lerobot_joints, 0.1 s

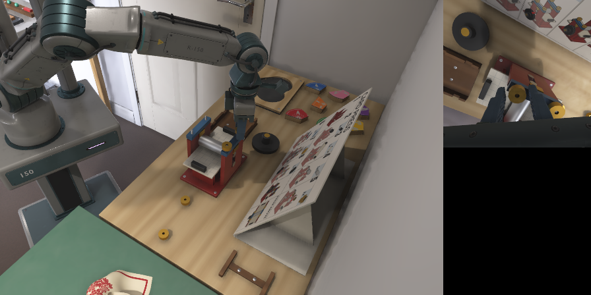R joints -21 48 48 75 -36 73 -166, 471 442 159, 0 -1 -100, 82 -57 1, 34. Torso joints 472. Base. Camera 963 11 753, -56 42 -71, 58 82 3
{"j1.pos": -20.6, "j2.pos": 47.9, "j3.pos": 48.1, "j4.pos": 74.7, "j5.pos": -35.6, "j6.pos": 73.2, "j7.pos": -165.9, "grip.pos": 31, "t1.pos": 471.6, "forward.pos": 0.0, "left.pos": 0.0, "turn_left.pos": 0.0}

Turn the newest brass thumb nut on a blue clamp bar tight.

{"j1.pos": -20.6, "j2.pos": 47.9, "j3.pos": 48.1, "j4.pos": 74.6, "j5.pos": -35.6, "j6.pos": 73.2, "j7.pos": -165.9, "grip.pos": 0, "t1.pos": 471.6, "forward.pos": 0.0, "left.pos": 0.0, "turn_left.pos": 0.0}
